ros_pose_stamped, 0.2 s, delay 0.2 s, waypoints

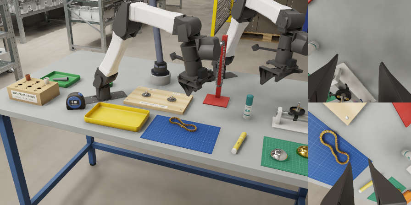R 378 -56 126, 3 27 -96, -20 95 25, 31. L 395 295 116, 2 -3 -100, -3 100 -3, 75. Camera 1211 -577 590, -81 36 -47, 41 91 1
right_pose: {position: {x: 0.3782, y: -0.0562, z: 0.1258}, orientation: {x: -0.097, y: 0.986, z: 0.132, w: 0.029}}
right_gripper: {position: 0.0309}
left_pose: {position: {x: 0.3951, y: 0.2952, z: 0.1158}, orientation: {x: -0.015, y: 1.000, z: -0.016, w: 0.011}}
left_gripper: {position: 0.0750}

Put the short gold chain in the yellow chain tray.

right_pose: {position: {x: 0.3929, y: -0.0846, z: 0.0658}, orientation: {x: -0.079, y: 0.997, z: 0.008, w: 0.009}}
right_gripper: {position: 0.0339}
